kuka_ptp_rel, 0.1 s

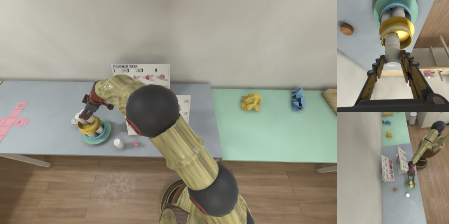R joints -65 37 8 81 -123 -33 93, 266 797 1110, -20 63 -75, -95 -31 -1, 43. Torso joints 301. Base. Camera 40 223 1777, 49 17 -85, 33 -94 0

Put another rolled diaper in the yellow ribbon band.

PTP_REL {A1 0.03, A2 0.48, A3 0.15, A4 0.06, A5 1.00, A6 0.32, A7 -1.20}
GRIP(33.6)
